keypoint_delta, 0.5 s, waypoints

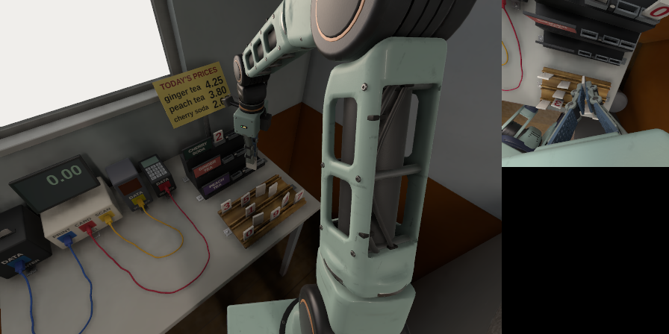R 1 514 505, 0 100 1, 39 0 92, 4. Base. Head -5 48. Camera 665, 0 74 67, 100 0 0

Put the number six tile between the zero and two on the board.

R475484555492499517511499483 B500500500
